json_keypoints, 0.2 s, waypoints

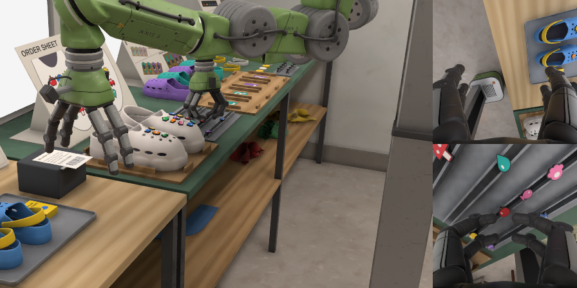R 487 -232 20, -11 9 -99, -65 -76 0, 20, tips 19 -18 130, 18 18 130, -18 18 130, -18 -18 130. L 414 594 227, 0 0 -100, 97 -26 0, 126, tips 18 74 147, 18 -74 147, -18 -74 147, -18 74 147. Base. Camera -87 1448 626, 28 -89 -36, -95 -32 4
{"right": {"points": [499.4, -243.1, 139.0, 499.9, -216.6, 20.2, 473.7, -247.2, 20.1], "thumb": [18.6, -18.3, 130.3], "index": [18.4, 18.0, 130.5], "middle": [-18.4, 18.1, 130.1], "ring": [-18.4, -17.8, 130.3]}, "left": {"points": [413.9, 594.2, 347.2, 484.3, 574.5, 227.3, 343.3, 612.7, 227.1], "thumb": [18.4, 74.0, 146.6], "index": [18.4, -74.1, 146.5], "middle": [-18.4, -74.1, 146.5], "ring": [-18.4, 74.1, 146.5]}, "base": [0.0, 0.0, 0.000]}

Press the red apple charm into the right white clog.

{"right": {"points": [498.1, -242.9, 130.5, 497.5, -217.9, 11.7, 473.7, -245.3, 11.6], "thumb": [18.6, -15.4, 130.3], "index": [18.4, 15.0, 130.5], "middle": [-18.4, 16.1, 130.2], "ring": [-18.4, -15.8, 130.3]}, "left": {"points": [414.0, 594.3, 347.2, 484.5, 574.6, 227.2, 343.5, 612.8, 227.1]}, "base": [-0.1, -0.1, 0.000]}
